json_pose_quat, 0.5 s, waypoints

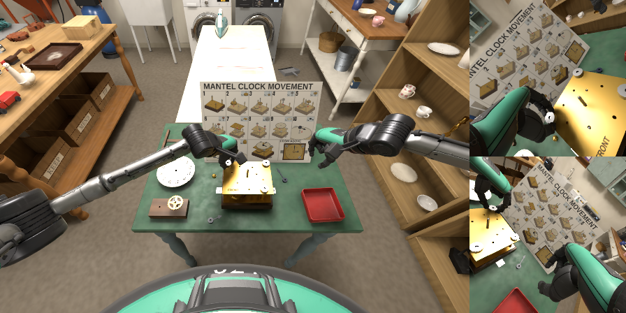R 428 -239 1035, 1 1 -100, 94 34 1, 17, tips 15 24 124, 15 69 125, 6 44 74, -9 40 66, -22 39 59. L 465 24 968, 0 0 -100, -89 46 0, 17, tips 13 -29 124, 24 -61 126, 6 -61 124, -10 -43 56, -22 -42 51. Base. Head 0 52. Camera 77 1 1489, 62 0 -78, 0 -100 0
{"right": {"position": [0.428, -0.239, 1.035], "rotation": [0.001, 0.574, 0.819, 0.004], "gripper": 0.017, "thumb": [0.015, 0.024, 0.124], "index": [0.015, 0.069, 0.125], "middle": [0.006, 0.044, 0.074], "ring": [-0.009, 0.040, 0.066], "little": [-0.022, 0.039, 0.059]}, "left": {"position": [0.465, 0.024, 0.968], "rotation": [0.000, -0.521, 0.854, 0.001], "gripper": 0.017, "thumb": [0.013, -0.029, 0.124], "index": [0.024, -0.061, 0.126], "middle": [0.006, -0.061, 0.124], "ring": [-0.010, -0.043, 0.056], "little": [-0.022, -0.042, 0.051]}, "base": [0.000, 0.000, 0.000], "head": [0.002, 0.899]}

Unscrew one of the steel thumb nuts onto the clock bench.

{"right": {"position": [0.428, -0.240, 1.035], "ring": [-0.010, 0.040, 0.065], "little": [-0.021, 0.039, 0.059]}, "left": {"position": [0.465, 0.023, 0.968], "rotation": [0.002, -0.874, 0.487, 0.001], "gripper": 0.002, "thumb": [0.018, -0.044, 0.120], "index": [0.022, -0.052, 0.122], "middle": [0.006, -0.056, 0.123], "little": [-0.021, -0.042, 0.051]}, "head": [0.000, 0.898]}
